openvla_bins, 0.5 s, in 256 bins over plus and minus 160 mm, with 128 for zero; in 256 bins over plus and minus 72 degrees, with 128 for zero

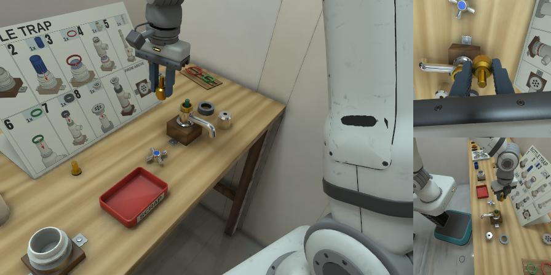R -106 -116 663, -12 75 65, -91 -35 23, 27. Camera 1332, 12 -75 -65

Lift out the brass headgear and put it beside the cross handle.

86 180 156 116 203 193 0
